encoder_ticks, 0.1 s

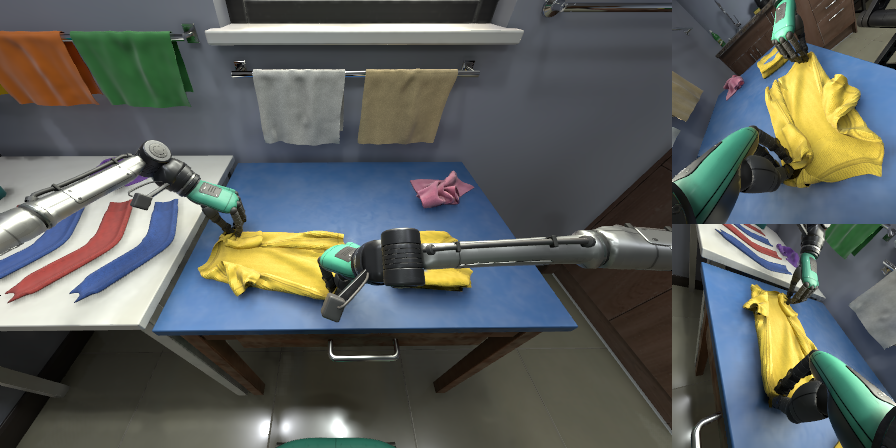R joints 96 43 -104 124 45 -52 56, 431 -1 777, 0 1 -100, 74 67 0, 0, tips 16 38 125, 22 52 126, 9 53 126, -13 47 122, -27 49 109. L joints 82 45 -75 59 114 -76 -82, 597 262 773, -1 0 -100, -4 100 0, 0, tips 17 -47 124, 23 -62 126, 2 -49 125, -12 -48 122, -28 -50 109. Torso joints 174. Base. Head 0 33. Camera 182 0 1218, 70 0 -71, 0 -100 0
3138,2533,861,3464,2557,1457,2681,0,16,38,125,22,52,126,9,53,126,-13,47,122,-27,49,109,2981,2564,1198,2720,3349,1182,1115,0,17,-47,124,23,-62,126,2,-49,125,-12,-48,122,-28,-50,109,174,0,0,2048,2047,2424

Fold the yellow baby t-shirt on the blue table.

3136,2541,861,3480,2551,1450,2686,0,20,77,103,18,29,115,5,39,119,-13,47,122,-27,49,109,2981,2564,1198,2719,3349,1183,1115,0,20,-80,103,20,-39,117,5,-40,120,-12,-49,122,-28,-51,109,174,0,0,2048,2047,2424
